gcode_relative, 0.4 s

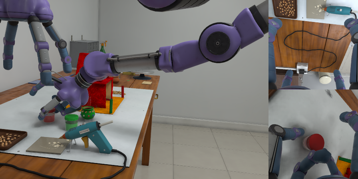R 910 -281 34, 70 6 -71, 9 -100 0, 70, tips 0 -45 179, 98 0 179, 0 45 179, 26 0 113. L 737 7 244, 0 0 -100, -40 -92 0, 195, tips 0 110 179, 110 0 179, 0 -110 179, -110 0 179. Camera 267 475 344, 37 -90 -21, -92 -39 5

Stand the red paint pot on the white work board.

T1 G91 G1 X0.0 Y0.0 Z0.0 A0.0 B0.0 C0.0 S48.9
T1 M100 (thumb) 0.0 14.8 0.6
T1 M100 (middle) 0.0 -7.6 1.1
